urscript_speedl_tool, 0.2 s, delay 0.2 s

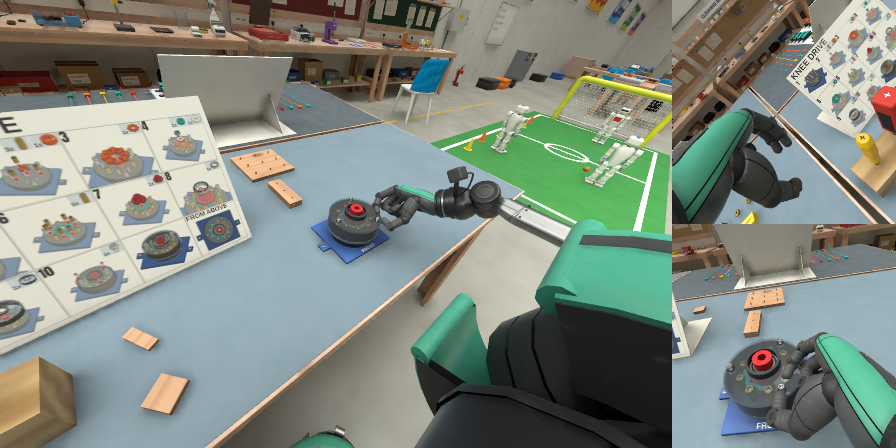R 145 358 433, -68 71 -19, -33 -6 94, 9, tips 19 28 106, 19 59 108, 7 45 64, -10 41 58, -22 41 52. L -469 111 -82, -6 98 17, 35 18 -92, 40, tips 15 -19 125, 23 -75 126, 6 -74 125, -10 -41 66, -21 -39 60. Base. Head -42 33. Camera 1231, 9 66 74, 99 -14 0

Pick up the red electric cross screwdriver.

speedl(in_tool([0.032, 0.003, -0.032, 0.00, 0.00, 0.00]), a=5) # right
rq_move(240) # right
set_thumb([-0.001, 0.007, 0.001]) # right
set_index([0.000, 0.000, 0.000]) # right
set_middle([0.000, 0.000, 0.015]) # right
set_ring([0.000, -0.005, 0.022]) # right
set_little([0.005, -0.006, 0.017]) # right
speedl(in_tool([0.000, 0.000, 0.000, 0.00, 0.00, 0.00]), a=5) # left
rq_move(148) # left
set_thumb([0.000, 0.000, 0.000]) # left
set_index([0.000, 0.000, 0.000]) # left
set_middle([0.000, 0.000, 0.000]) # left
set_ring([0.000, 0.000, 0.000]) # left
set_little([0.000, 0.000, 0.000]) # left
set_base([0.000, 0.000, 0.00])
set_head([0.00, 0.00])
